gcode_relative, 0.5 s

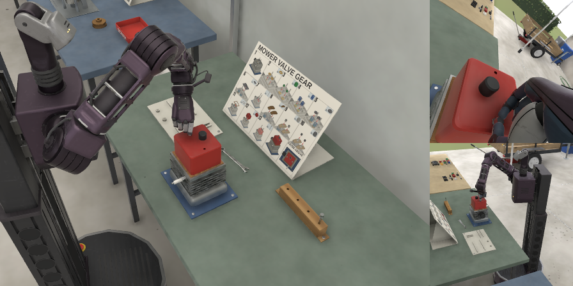R 391 -10 208, 1 -1 -100, -19 -98 1, 2, tips 14 28 90, 15 47 92, 6 38 53, -9 36 47, -18 35 43. Base. Camera 209 -927 1080, 20 68 -70, 96 -27 1

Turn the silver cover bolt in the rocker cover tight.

G91 G1 X0.5 Y-0.1 Z0.0 A-0.1 B-0.1 C-0.5 S9.4
M100 (thumb) -1.6 -6.5 1.3
M100 (index) -1.9 9.0 1.3
M100 (middle) 0.0 -1.0 2.1
M100 (ring) 0.0 -1.0 2.1
M100 (little) -0.3 0.0 1.0
